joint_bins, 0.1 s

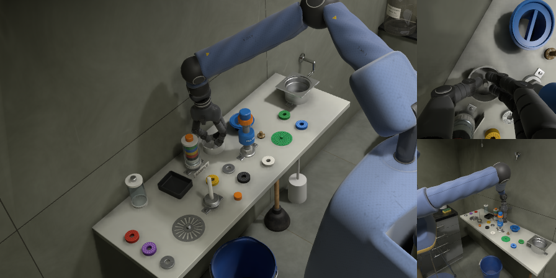R joints 108 7 -122 83 -70 18 -61, 846 9 45, 2 -13 -99, -72 -69 8, 9, tips 0 -20 177, 15 6 176, -15 17 179. Torso joints 623. Camera -413 713 1350, 65 -35 -67, -55 -83 -10

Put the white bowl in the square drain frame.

127 128 128 128 128 127 128 15 128 128 128 128 128 128 128 128 128 128
